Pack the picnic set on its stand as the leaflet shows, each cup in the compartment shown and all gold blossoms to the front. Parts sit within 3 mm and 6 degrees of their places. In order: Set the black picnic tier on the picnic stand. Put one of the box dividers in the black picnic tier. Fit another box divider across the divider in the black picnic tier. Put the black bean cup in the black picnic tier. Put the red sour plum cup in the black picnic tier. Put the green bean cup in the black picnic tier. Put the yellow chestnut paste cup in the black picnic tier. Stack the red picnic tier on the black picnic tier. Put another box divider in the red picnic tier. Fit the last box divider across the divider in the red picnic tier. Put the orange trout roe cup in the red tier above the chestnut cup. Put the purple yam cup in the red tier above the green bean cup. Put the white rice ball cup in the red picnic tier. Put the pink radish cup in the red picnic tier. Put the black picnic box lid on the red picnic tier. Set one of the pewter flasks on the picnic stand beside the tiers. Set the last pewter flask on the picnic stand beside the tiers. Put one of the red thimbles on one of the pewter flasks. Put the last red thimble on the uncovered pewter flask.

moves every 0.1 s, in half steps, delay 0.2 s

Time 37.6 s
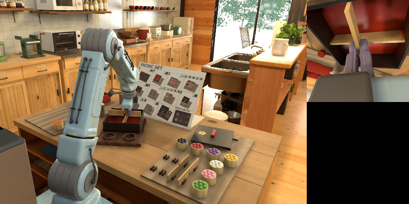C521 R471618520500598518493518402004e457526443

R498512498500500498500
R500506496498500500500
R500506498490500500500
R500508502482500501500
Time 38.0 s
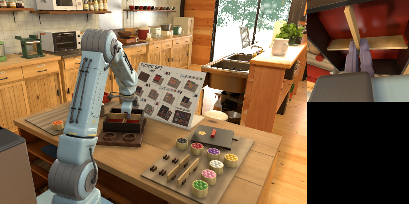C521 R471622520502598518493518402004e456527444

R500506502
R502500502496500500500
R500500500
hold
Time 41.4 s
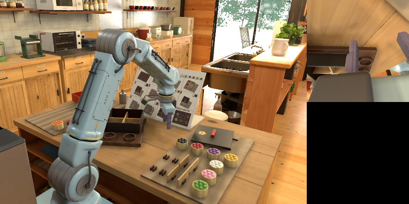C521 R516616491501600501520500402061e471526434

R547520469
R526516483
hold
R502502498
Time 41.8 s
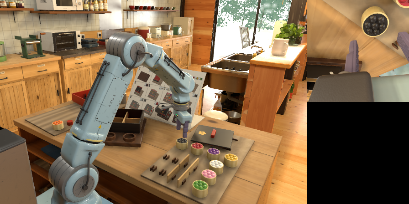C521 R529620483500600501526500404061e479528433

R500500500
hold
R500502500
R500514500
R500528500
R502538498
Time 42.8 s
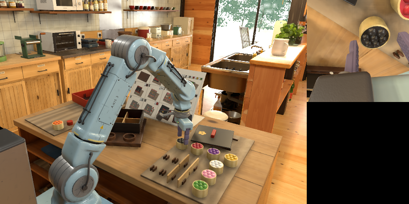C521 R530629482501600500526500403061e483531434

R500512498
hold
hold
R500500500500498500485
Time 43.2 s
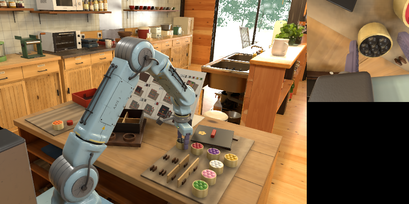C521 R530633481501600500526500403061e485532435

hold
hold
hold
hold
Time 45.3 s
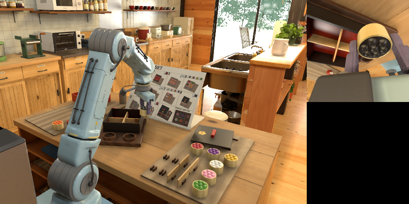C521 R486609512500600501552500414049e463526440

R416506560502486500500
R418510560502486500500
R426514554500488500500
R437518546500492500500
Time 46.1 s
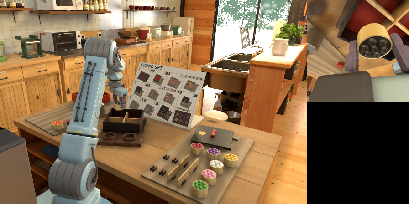C521 R453613535500600501565500424049e453535457

hold
hold
hold
R500514498
R500528498
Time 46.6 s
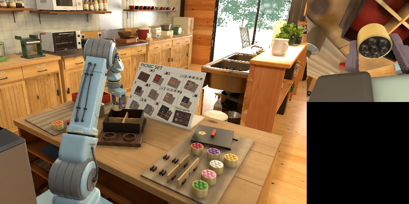C521 R452614536500600501565501424049e453536459

R502542500
R502548500
R500546500
R500534500e510510512
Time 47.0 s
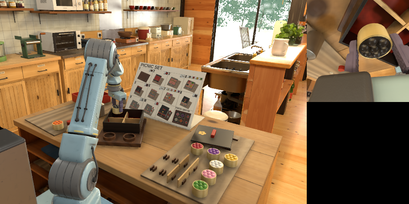C521 R452619536500600501565501424049e453537460

R500524500
R500516500500498500504
R498506500
R500502500500500500500
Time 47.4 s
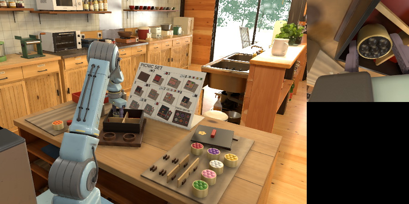C521 R452628536500600501565501424049e455539463

hold
hold
hold
R498486500
R498468502
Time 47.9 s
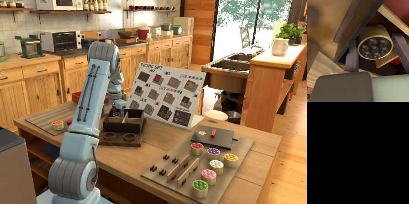C521 R452628536500600501566501425053e455540463

R500444500
R506432494500500500508
R531442477
R559460460500502500500
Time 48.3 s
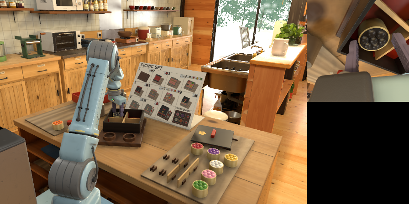C521 R452622536500600501566501425053e454538461

R578476446500506500500
R580486440500506500500
R582494440498506500500
R584496440498508500500
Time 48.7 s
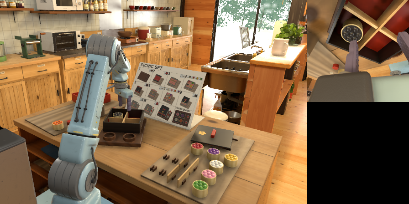C521 R463612528500600501564501423061e458531452

R584498440500508500500
R584500440500508500500
R584504440500510500500
R582504442500508500500
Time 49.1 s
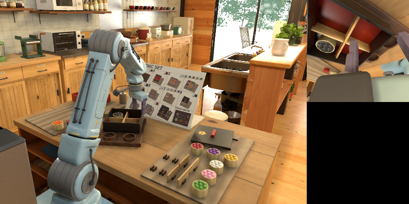C521 R484611513500600501559501419061e464526440

R582504440500508500500
R584506440500508500500
R582508442498508500500
R582510442498508500500
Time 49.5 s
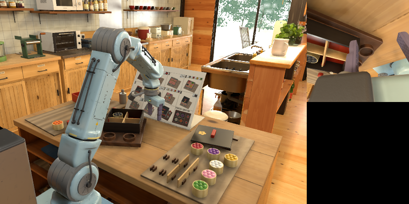C521 R500612502500600501554501416061e468525435

R582512442500508500500
R582514440500510500500
R582516442500508498500
R580518444500508498500
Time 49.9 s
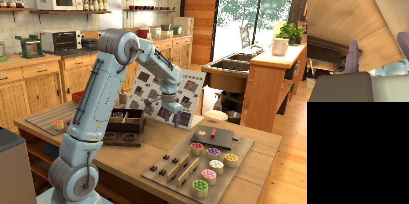C521 R519614489500600501549501413061e474526431

R573520448500506500500e542514485
R563524456500504500500
R543520469
R522514483
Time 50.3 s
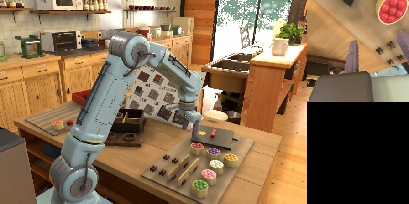C521 R536618477501600501544500410061e483528429

R510508490
hold
R500500500
hold
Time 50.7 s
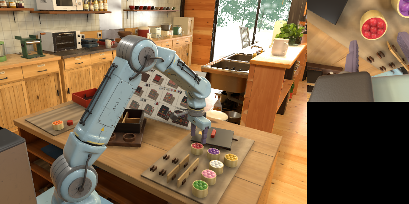C521 R543621472501600501543500410061e487530428

R500502500
R500514500
R500526500
R502536500
R502538498
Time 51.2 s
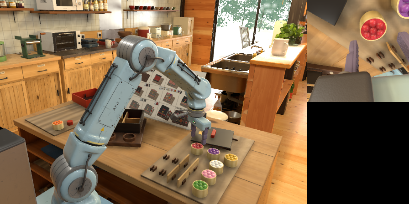C521 R543623472501600501543500410061e488531428

R502536498
R500526498
R500518498
R500510496
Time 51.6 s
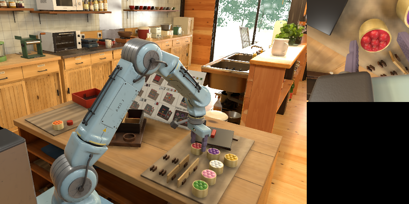C521 R543630471501600501543500410061e490533430

R502504498
hold
R500500500
R498500500500500500485
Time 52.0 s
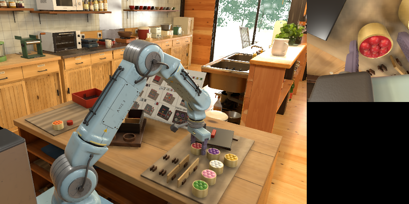C521 R544633471501600501543500410061e492534430

hold
R500500500
hold
hold
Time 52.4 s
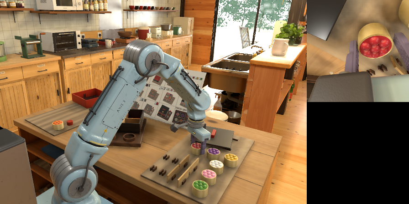C521 R544633471501600501543500410050e491534430

hold
R498482502
R496462504
R482442515500498500500
R467432531500496500500
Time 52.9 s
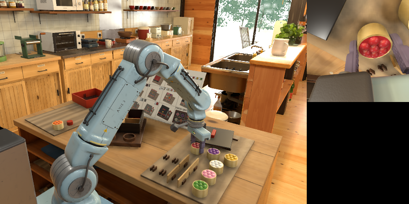C521 R543632471501600501543500410049e491533430

R449432549500494500500
R438446556500492500500
R432462562500492500500
R428470564500492500500
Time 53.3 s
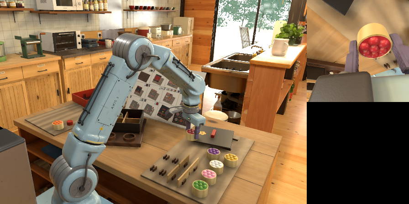C521 R536618477501600501546500411049e483528429

R424478568500490500500
R424482568500490500500
R426488568500492502500
R426492570500492502500
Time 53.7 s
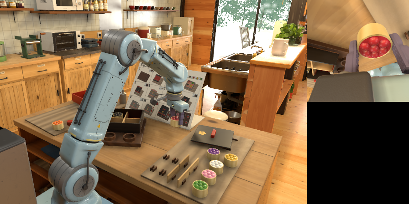C521 R520611492501600501552500414049e475526432

R424496568500490500500
R422496570500490500500
R424500570500492500500
R424504570500492500500
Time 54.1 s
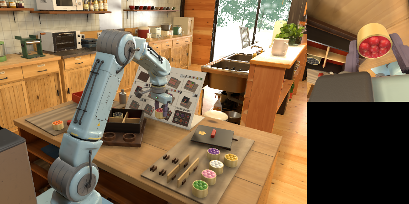C521 R503609507501600501557500418049e470527438

R422506568500490500500
R426510568500492500500e489524544
R434514562502494500500
R443518552502496500500
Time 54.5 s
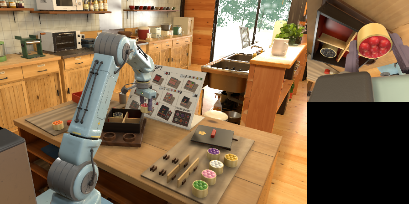C521 R484609524501600501563500423049e465532450

R459516535
R479514519500498500500
R492506510
hold
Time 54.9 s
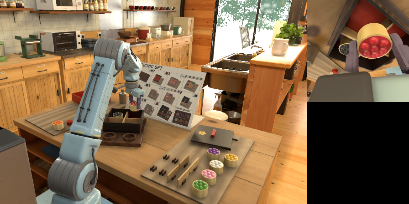C521 R473613533501600501565500424049e462536456

hold
R502500498
hold
hold
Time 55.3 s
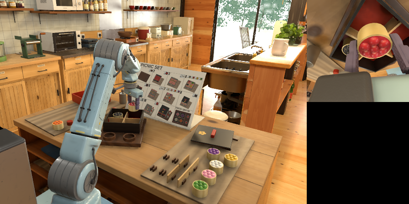C521 R472614534501600501566501425049e462537457

R500514500
R502528500
R502542500
R500548500
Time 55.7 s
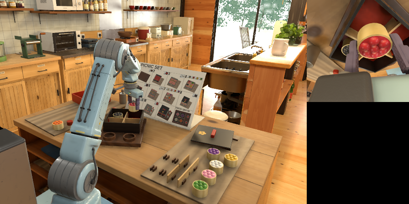C521 R472615534501600501566501425049e462537457

R500546500
R500536500
R500524500
R500514500500500500505
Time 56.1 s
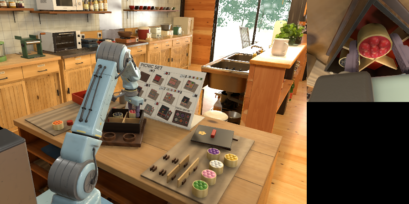C521 R473626534500600501566501425049e464540461

hold
R500502500
hold
hold
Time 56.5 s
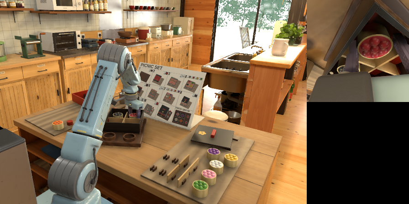C521 R473628534500600501566501425054e464540462

hold
R498484500
R498466502
R500444498
R504434490500500500507
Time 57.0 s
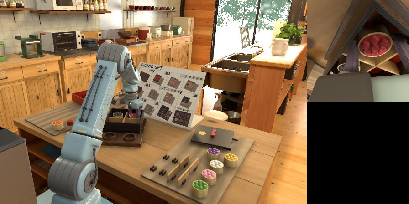C521 R472626534500600501566501425054e464540461

R519440461
R534458433
R542472413
R545482407500502500500
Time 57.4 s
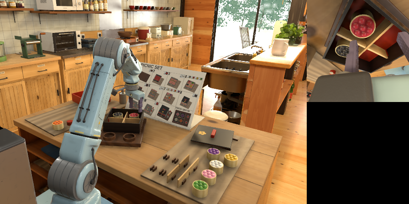C521 R475613529501600501566501425061e462535455

R545490407
R545494407498502500500
R547496405498504500500
R545496405
